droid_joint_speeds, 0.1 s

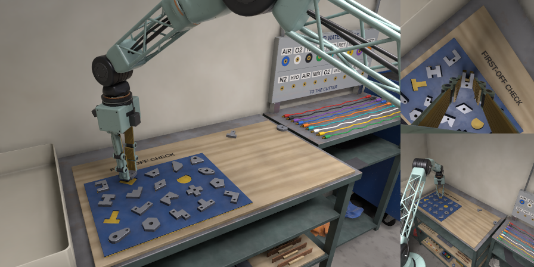R joints 62 58 66 -1 57 -13, 495 -870 927, -2 1 -100, -74 -67 1, 37. Torso joints 154. Base. Camera 714 -21 1485, -45 -77 -45, -86 51 0

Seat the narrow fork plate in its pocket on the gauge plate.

[0.00, 0.02, 0.02, 0.00, -0.03, 0.00, 0.83, 0.000, 0.000, 0.000, 0.00]
